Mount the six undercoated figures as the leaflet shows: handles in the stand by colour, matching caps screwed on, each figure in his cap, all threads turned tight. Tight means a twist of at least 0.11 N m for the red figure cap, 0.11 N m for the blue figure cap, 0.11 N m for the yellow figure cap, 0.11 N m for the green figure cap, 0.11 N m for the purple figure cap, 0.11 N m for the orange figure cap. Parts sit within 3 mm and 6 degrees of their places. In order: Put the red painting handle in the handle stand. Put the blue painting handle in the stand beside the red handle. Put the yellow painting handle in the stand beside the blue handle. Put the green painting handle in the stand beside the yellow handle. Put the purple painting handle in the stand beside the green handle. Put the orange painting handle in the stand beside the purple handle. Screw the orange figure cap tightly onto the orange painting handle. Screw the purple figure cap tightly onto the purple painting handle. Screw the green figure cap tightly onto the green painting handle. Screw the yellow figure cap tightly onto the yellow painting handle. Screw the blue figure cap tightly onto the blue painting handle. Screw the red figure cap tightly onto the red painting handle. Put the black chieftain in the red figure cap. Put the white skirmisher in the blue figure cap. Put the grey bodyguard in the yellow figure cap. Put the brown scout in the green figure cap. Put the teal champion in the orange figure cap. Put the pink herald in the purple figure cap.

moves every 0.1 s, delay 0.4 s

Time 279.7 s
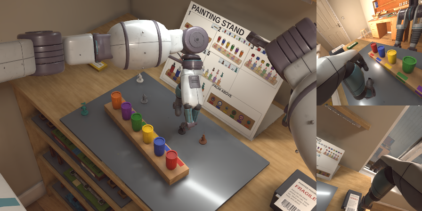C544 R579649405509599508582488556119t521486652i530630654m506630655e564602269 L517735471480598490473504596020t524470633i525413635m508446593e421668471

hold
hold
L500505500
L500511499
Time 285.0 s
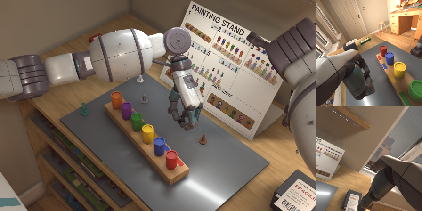C544 R579649405509599508582488556119t521486652i530630654m506630655e564602269 L517731465486598485436503577007t525463633i527426636m508446586e405684465

L494492480500459499500
L494493479500460499500e473524476
L495494479500460499500e484529468
L495496478500459499500e495534462
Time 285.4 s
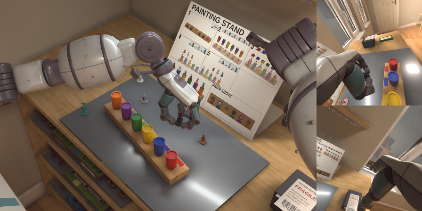C544 R579649405509599508582488556119t521486652i530630654m506630655e564602269 L515725458496598479405502531007t525463633i527426636m508446586e383690464

L496496479501459500500
L495499478501459501500
L496498478502459501500t500496501i500497501m500501505
L496500478502459501500i499497501
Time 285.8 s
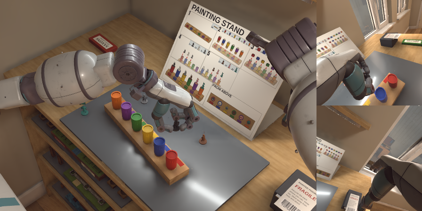C544 R579649405509599508582488556119t521486652i530630654m506630655e564602269 L513722450508598479403502475007t525463633i527426636m508446586e372699455

L496502478502459501500
L497503479501461501500m500499502
L498504481501466502500m500499502e536515459
L498505486501473502500
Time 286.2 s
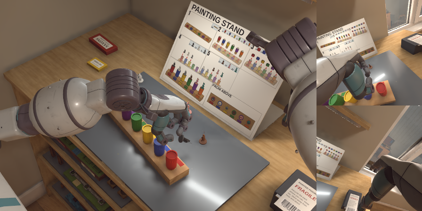C544 R579649405509599508582488556119t521486652i530630654m506630655e564602269 L511720442518597486432502427004t525461633i527428635m508446588e376712437

L499505491501482502500
L499505494501490502500
L500503497501495502500
hold
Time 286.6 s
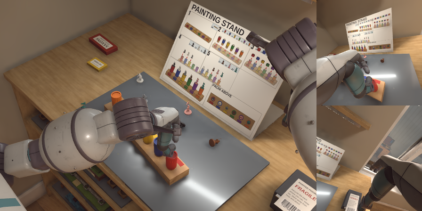C544 R579649405509599508582488556119t521486652i530630654m506630655e564602269 L509721434523597497478502402003t525459634i526425636m508446592e389722417

hold
hold
hold
hold
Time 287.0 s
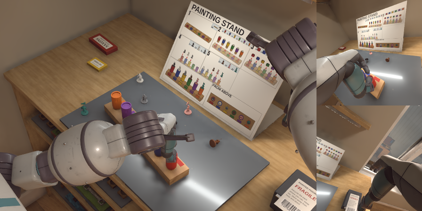C544 R579649405509599508582488556119t521486652i530630654m506630655e564602269 L509722432522598502496503400003t525459634i526425636m508446593e394724411

hold
hold
hold
L500494500
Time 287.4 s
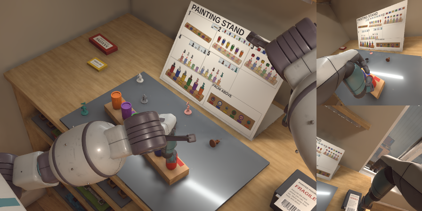C544 R579649405509599508582488556119t521486652i530630654m506630655e564602269 L509722432521598502497503400003t525459634i526425636m508446593e395724411

L500488500500499500500
L500480500
L500477500
L500479500e512495507
L500484500e510496507
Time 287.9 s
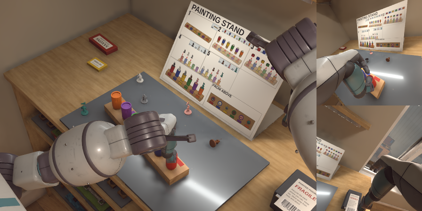C544 R579649405509599508582488556119t521486652i530630654m506630655e564602269 L509721432521598502497503400003t525459634i526425636m508446593e395724411

L500491500
L500497500
hold
hold
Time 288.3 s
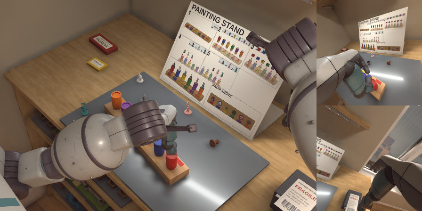C544 R579649405509599508582488556119t521486652i530630654m506630655e564602269 L509713432521598503498503400003t525459634i526425636m508446593e400722412

hold
Lt500501501i500498502
Lt500509509i497487512
Lt500527519i495467519
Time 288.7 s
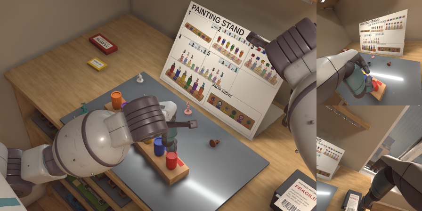C544 R579649405509599508582488556119t521486652i530630654m506630655e564602269 L509711432521598503497503400003t525459634i526425636m508446593e401722413

Lt498542517i496455513
Lt496540508i498464503
Lt499524501i500482498
Lt499512498i500493498
Lt500506498
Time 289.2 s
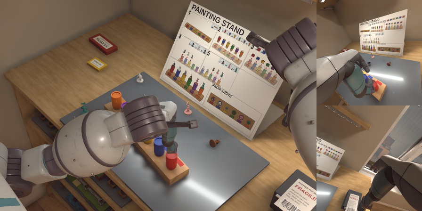C544 R579649405509599508582488556119t521486652i530630654m506630655e564602269 L509711432521598503497503400023t525470645i523408650m508446593e401722413

Lt499504499
Lt499496501i500507502
L502497501500502500500t499490501i500511502
L503493503501504501500t500488501i500513501
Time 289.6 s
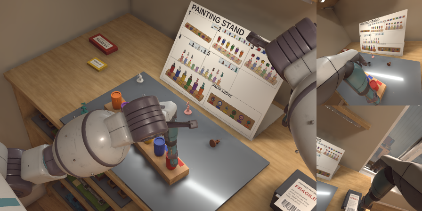C544 R579649405509599508582488556119t521486652i530630654m506630655e564602269 L509711432521598503497503400081t522510653i521372653m508446593e401722413

L507494507502509502500t500489500i500511500
L510498510502514503500t500490500i500510500
L513503512503519504500t500489500i500510500
L515505514503523505500t500489500i500510500e490489529
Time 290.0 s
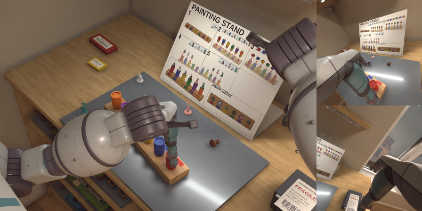C544 R579649405509599508582488556119t521486652i530630654m506630655e564602269 L509710432521598502497503400076t521508653i521378654m508446593e401722414

L517508516503525505500t500489500i500505500e489487532
L517510517502525504500t500496500i500505500e488486531
L517513517501525504500t500497500i500504500
L517513517501525504500t500501500i500501500
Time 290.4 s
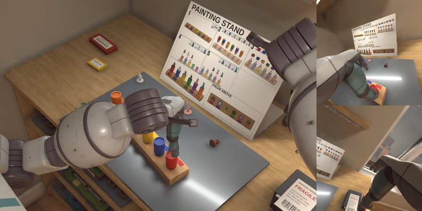C544 R579649405509599508582488556119t521486652i530630654m506630655e564602269 L513709435517599502479506402054t521494653i521392655m508446593e401719420

L518514517501525504500t500498500i500503500m500500498
L518515516500525503500t500499500i500501500m500499500
L518516517500525503500t500498500i500502500m501500500
L518517517499524503500t500497500i500503500m500500498
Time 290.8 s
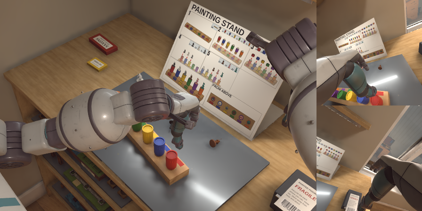C544 R579649405509599508582488556119t521486652i530630654m506630655e564602269 L520714441510600502446507416042t521485653i521400654m508446593e398713433

L516516516499521503500t500499500i500501500m500500501
L514514513499517502500i500499500
L509511509499511501500
L506508505499507500500
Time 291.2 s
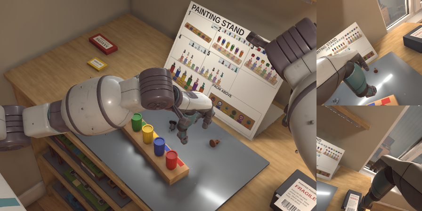C544 R579649405509599508582488556119t521486652i530630654m506630655e564602269 L527720448503600501420503439040t521484653i521402654m509445592e396707443

L503509502
L501514501
L499520500
L500521500e494503497
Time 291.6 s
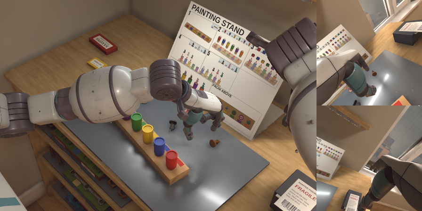C544 R579649405509599508582488556119t521486652i530630654m506630655e564602269 L532725453499600500408499460038t521482653i521402654m509445593e398702449

L500518500
L500513500
hold
L500502500
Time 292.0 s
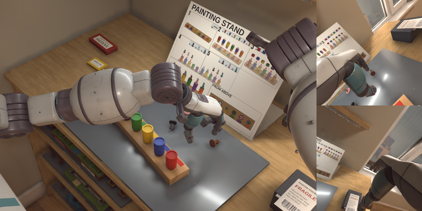C544 R579649405509599508582488556119t521486652i530630654m506630655e564602269 L533731454499600499407499463039t521483653i521402654m509445593e397703448

hold
hold
hold
L498500498
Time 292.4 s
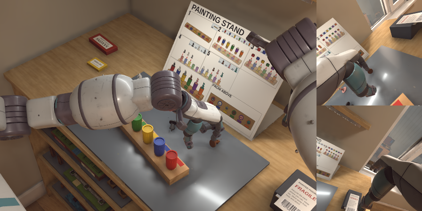C544 R579649405509599508582488556119t521486652i530630654m506630655e564602269 L533736454500600499407499463039t521483653i521402654m509445593e396704447

L496500497
L495500496
L495500496
L495501496
L495502496
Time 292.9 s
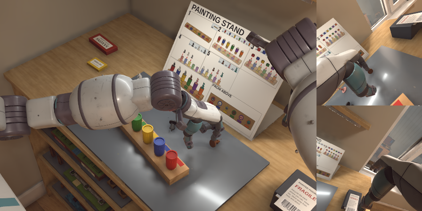C544 R579649405509599508582488556119t521486652i530630654m506630655e564602269 L533736453500600499407500463039t521483653i521402654m509445593e395704447

L495503496
L495503496
L496504497
L496503498
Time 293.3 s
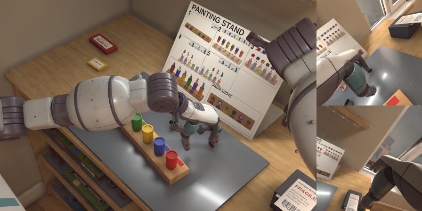C544 R579649405509599508582488556119t521486652i530630654m506630655e564602269 L531736452500600500407500463039t521483653i521402654m509445593e393705447

L495498497
L492492494
L489486492
L488483491
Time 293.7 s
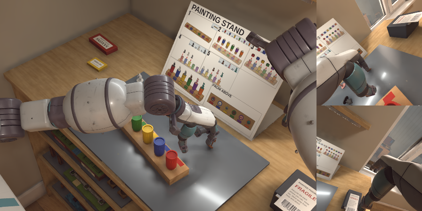C544 R579649405509599508582488556119t521486652i530630654m506630655e564602269 L529737450500600500407500463038t521483653i521403654m509445593e391705446

L491481493
L496479496
L500478499
L501479500
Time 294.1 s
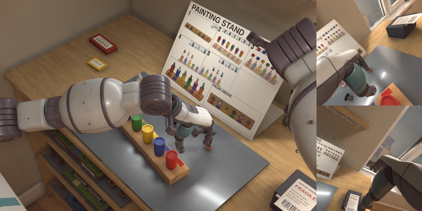C544 R579649405509599508582488556119t521486652i530630654m506630655e564602269 L525734448500600500407500463039t521483653i521402654m509445593e389705446

L500484500
L500490500
hold
L500499500
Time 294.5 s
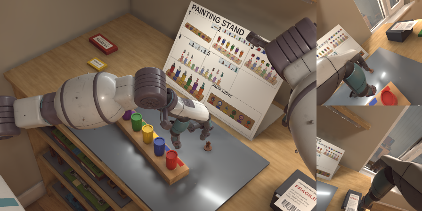C544 R579649405509599508582488556119t521486652i530630654m506630655e564602269 L523726446500600500407500463039t521483653i521402654m509445593e389704448

hold
hold
hold
hold
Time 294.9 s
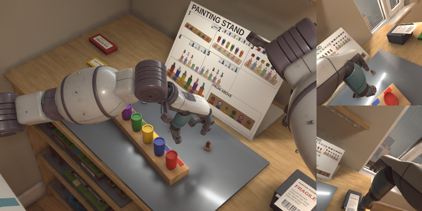C544 R579649405509599508582488556119t521486652i530630654m506630655e564602269 L523721446500600499407500463039t521483653i521402654m509445593e390703449

hold
L499495504500498500500
L498491508500494500500
L496490516500489500500
L495493522500485500500
L493496529500480500500
L492500533501477500500
L491503535501476501500e504502498
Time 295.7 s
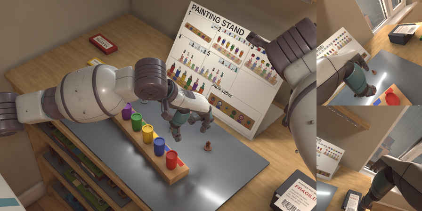C544 R579649405509599508582488556119t521486652i530630654m506630655e564602269 L523720448500600500409500460039t521483653i521402654m509445593e391703449

L492505535501476501500
L492505536501476500500
L492507536501476500500
L491510535501476501500
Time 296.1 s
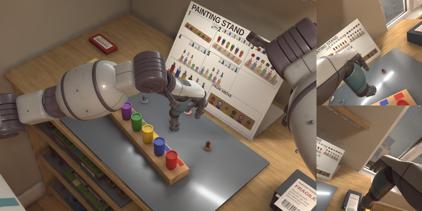C544 R579649405509599508582488556119t521486652i530630654m506630655e564602269 L520718459500600499422500437039t521483653i521402654m509445593e391704448

L492512534501477501500
L493513530501480501500
L494512525501485500500
L496509516501490500500
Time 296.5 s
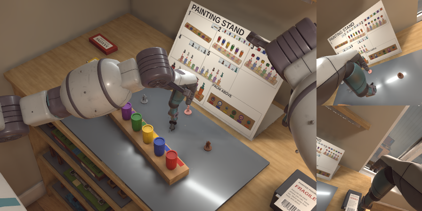C544 R579649405509599508582488556119t521486652i530630654m506630655e564602269 L517720473500600499447499415039t521483653i521402654m509445593e394705447

L497508509501494500500
L499511504e499500500
L500516501
L500519500
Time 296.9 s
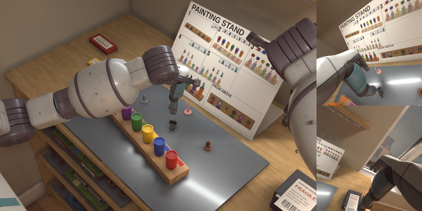C544 R579649405509599508582488556119t521486652i530630654m506630655e564602269 L514725485500600499472499404039t521483653i521402654m509445593e398706444

L500521500
L500517500
L500511500
L500505500
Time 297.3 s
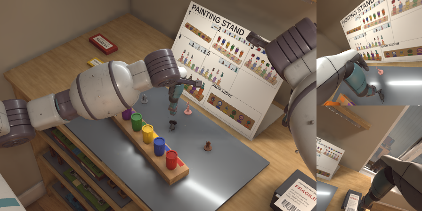C544 R579649405509599508582488556119t521486652i530630654m506630655e564602269 L514729488500600499477499403039t521483653i521402654m509445593e397706444

hold
hold
hold
hold
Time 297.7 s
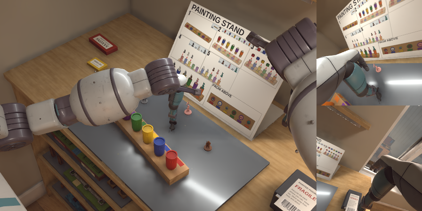C544 R579649405509599508582488556119t521486652i530630654m506630655e564602269 L514736488500600499477499403039t521483653i521402654m509445593e396708442

L501500503
L501500505t500499500
L501500507
L501500507
L502501507
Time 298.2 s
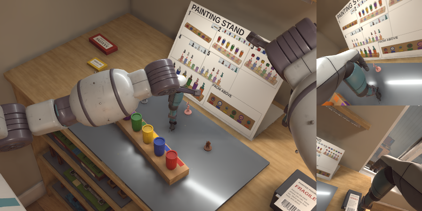C544 R579649405509599508582488556119t521486652i530630654m506630655e564602269 L514736488500600499477499403039t521483653i521402654m509445593e396708442

L502502506
L502502506
L501503506t500501500
L501503505
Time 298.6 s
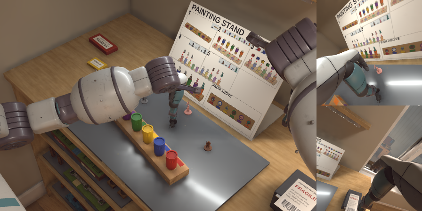C544 R579649405509599508582488556119t521486652i530630654m506630655e564602269 L514736491500600499477499403038t521482653i521402654m509445593e397707443

L501502505
L502497507
L502492509
L503486513
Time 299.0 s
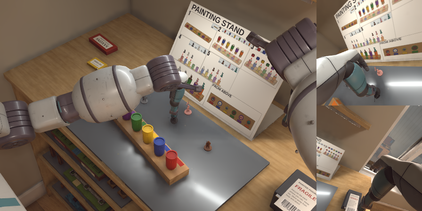C544 R579649405509599508582488556119t521486652i530630654m506630655e564602269 L515737493500600499477499403038t521482653i521402654m509445593e398707443

L503483515e506490511
L502480512e505490511
L501479505e504492509
L500478501
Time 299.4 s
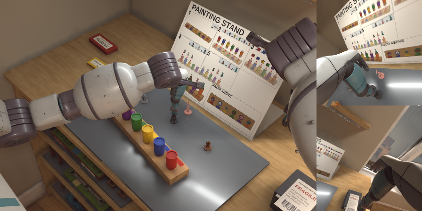C544 R579649405509599508582488556119t521486652i530630654m506630655e564602269 L516736496500600499477499403038t521482653i521402654m509445593e399706444

L500478500
L500484500
L500491500
L501496500
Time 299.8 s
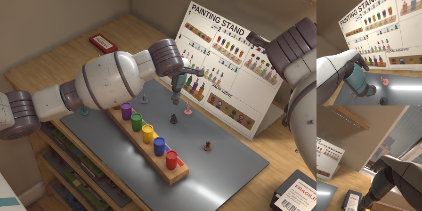C544 R579649405509599508582488556119t521486652i530630654m506630655e564602269 L516728500500600499477499403038t521482653i521402654m509445593e401702448

hold
hold
hold
hold
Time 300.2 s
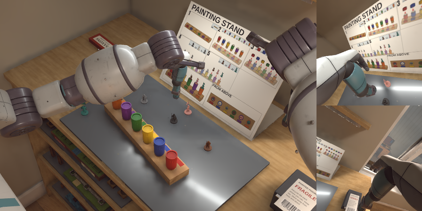C544 R579649405509599508582488556119t521486652i530630654m506630655e564602269 L516722500500600500477500403038t521482653i521402654m509445593e402701450

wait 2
Lt500501500i500498500
Lt500508501i500493501
Lt500519501i500480501
Lt501520501i501477500
Lt501520498i501479497
Lt500512498
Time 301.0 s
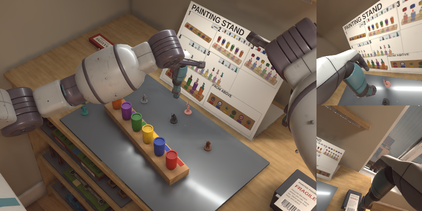C544 R579649405509599508582488556119t521486652i530630654m506630655e564602269 L517722500500600499477500403039t521483653i521401655m509445593e402701450

Lt500509498
hold
hold
hold
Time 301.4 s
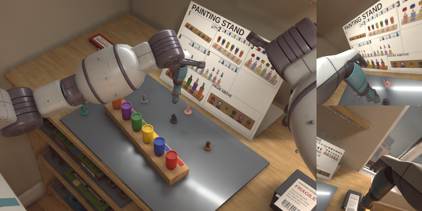C544 R579649405509599508582488556119t521486652i530630654m506630655e564602269 L517722500500600500477500403077t522507653i522374654m509445593e402701450

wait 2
L499499498499507500500t499499500i499507502
L498499496497515500500t499496501i499510502
L497501493494526500500t500493501i500512501
L497504490492536500500t500491501i500511500
L497507488490544499500t500490500i500510499
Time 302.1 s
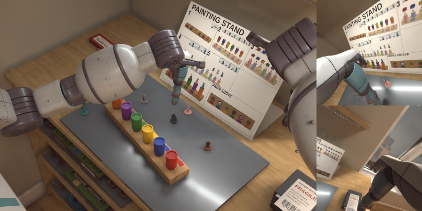C544 R579649405509599508582488556119t521486652i530630654m506630655e564602269 L517722500500600499477499403085t522514652i522371653m509445593e402701450

L497509486489549498500t500490500i500510500
L496511485489550494500t500490500i500510495
L496512485490549490500t500489500i501510490
L495514485492548488500t500490498i502509485
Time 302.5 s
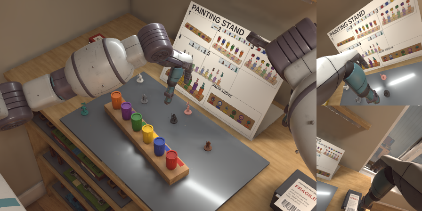C544 R579649405509599508582488556119t521486652i530630654m506630655e564602269 L516722497498600493447493416070t522506653i521386655m509445593e395699453

L496515485494547487500t501490491i503508486
L497516486495540490500t502489484i502508492
L498515488496532494500t502491483i501504497
L499511491498522497500t501492489i501503499
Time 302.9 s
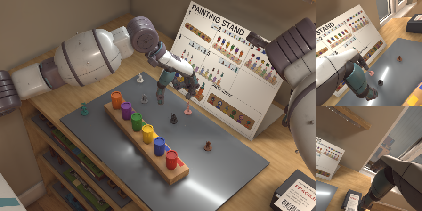C544 R579649405509599508582488556119t521486652i530630654m506630655e564602269 L514727489495598482403491478047t522491653i522402646m509445593e386694460

L499508494499513499500t500496495i500503499
L499505496499506500500t500497499
hold
Lt500498500
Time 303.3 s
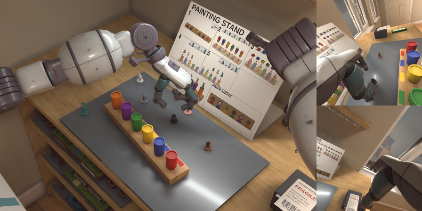C544 R579649405509599508582488556119t521486652i530630654m506630655e564602269 L513733484497598480405503530029t524477636i525411636m509445593e388692461

Lt500499499
Lt500498499i500502500m500500497
Lt500498500i500500501m500500499
Li500501500
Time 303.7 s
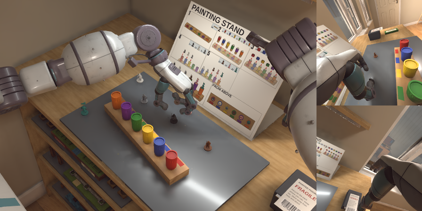C544 R579649405509599508582488556119t521486652i530630654m506630655e564602269 L512734482496598479407504537023t524473634i525413635m509445593e391692461

Li500499500m500500501
Lm500500501
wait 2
L500505500
L500510500
L500517500
L501519500
L500520500
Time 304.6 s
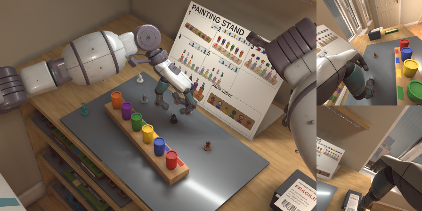C544 R579649405509599508582488556119t521486652i530630654m506630655e564602269 L513735482496598479407504537020t524470633i525413635m509445593e391692461

L500517500
L500514500
L500510500
L500508499
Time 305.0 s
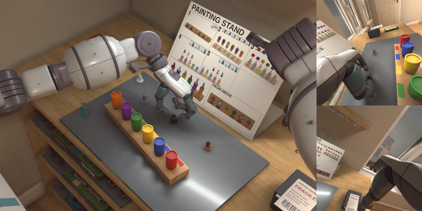C544 R579649405509599508582488556119t521486652i530630654m506630655e564602269 L513741482495598479407504537020t524470633i525413635m509445593e391693460

L500505500
L500504500
hold
hold
